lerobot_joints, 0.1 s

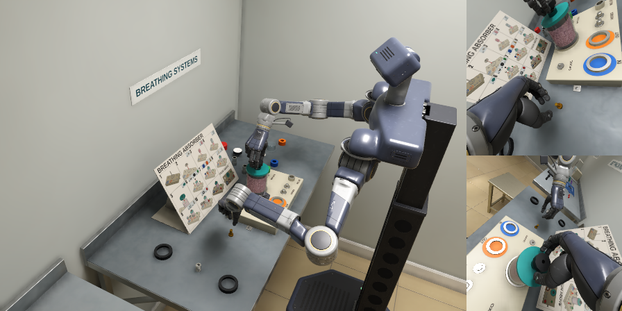R joints 19 71 -71 81 86 -73 -31, 483 41 1017, -1 0 -100, 7 100 0, 47, tips 15 16 124, 24 78 126, 7 78 126, -9 40 66, -21 39 59. L joints 81 65 -89 91 91 -63 -46, 461 317 928, 0 0 -100, -64 77 0, 20, tips 15 -30 124, 24 -64 125, 6 -64 125, -10 -40 66, -21 -39 59. Torso joints 628. Base. Camera 23 1275 1928, 35 -75 -56, -90 -44 3
{"right_j1.pos": 19.2, "right_j2.pos": 70.5, "right_j3.pos": -70.6, "right_j4.pos": 80.6, "right_j5.pos": 85.9, "right_j6.pos": -73.1, "right_j7.pos": -31.5, "right_grip.pos": 49, "right_thumb_x.pos": 14.7, "right_thumb_y.pos": 15.8, "right_thumb_z.pos": 124.3, "right_index_x.pos": 24.1, "right_index_y.pos": 78.2, "right_index_z.pos": 125.6, "right_middle_x.pos": 6.5, "right_middle_y.pos": 78.0, "right_middle_z.pos": 125.7, "right_ring_x.pos": -9.5, "right_ring_y.pos": 40.2, "right_ring_z.pos": 66.3, "right_little_x.pos": -21.3, "right_little_y.pos": 38.6, "right_little_z.pos": 59.4, "left_j1.pos": 80.6, "left_j2.pos": 65.4, "left_j3.pos": -89.3, "left_j4.pos": 90.9, "left_j5.pos": 91.2, "left_j6.pos": -63.4, "left_j7.pos": -46.2, "left_grip.pos": 20, "left_thumb_x.pos": 14.8, "left_thumb_y.pos": -29.7, "left_thumb_z.pos": 124.2, "left_index_x.pos": 23.9, "left_index_y.pos": -64.4, "left_index_z.pos": 125.1, "left_middle_x.pos": 6.3, "left_middle_y.pos": -64.2, "left_middle_z.pos": 125.1, "left_ring_x.pos": -9.9, "left_ring_y.pos": -40.1, "left_ring_z.pos": 66.0, "left_little_x.pos": -21.3, "left_little_y.pos": -39.2, "left_little_z.pos": 59.4, "t1.pos": 627.8, "forward.pos": 0.0, "left.pos": 0.0, "turn_left.pos": 0.0}

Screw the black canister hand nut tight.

{"right_j1.pos": 12.4, "right_j2.pos": 73.3, "right_j3.pos": -68.4, "right_j4.pos": 66.5, "right_j5.pos": 98.0, "right_j6.pos": -84.1, "right_j7.pos": -60.9, "right_grip.pos": 49, "right_thumb_x.pos": 14.2, "right_thumb_y.pos": 15.6, "right_thumb_z.pos": 124.3, "right_index_x.pos": 24.0, "right_index_y.pos": 77.4, "right_index_z.pos": 125.6, "right_middle_x.pos": 6.0, "right_middle_y.pos": 78.0, "right_middle_z.pos": 125.6, "right_ring_x.pos": -9.5, "right_ring_y.pos": 40.2, "right_ring_z.pos": 66.4, "right_little_x.pos": -21.0, "right_little_y.pos": 38.4, "right_little_z.pos": 58.9, "left_j1.pos": 80.7, "left_j2.pos": 65.4, "left_j3.pos": -89.4, "left_j4.pos": 90.8, "left_j5.pos": 91.2, "left_j6.pos": -63.4, "left_j7.pos": -46.2, "left_grip.pos": 20, "left_thumb_x.pos": 14.8, "left_thumb_y.pos": -29.5, "left_thumb_z.pos": 124.2, "left_index_x.pos": 23.9, "left_index_y.pos": -64.5, "left_index_z.pos": 125.1, "left_middle_x.pos": 6.3, "left_middle_y.pos": -64.4, "left_middle_z.pos": 125.2, "left_ring_x.pos": -9.9, "left_ring_y.pos": -40.0, "left_ring_z.pos": 66.1, "left_little_x.pos": -21.1, "left_little_y.pos": -39.2, "left_little_z.pos": 60.0, "t1.pos": 628.4, "forward.pos": -0.2, "left.pos": 0.0, "turn_left.pos": 0.0}
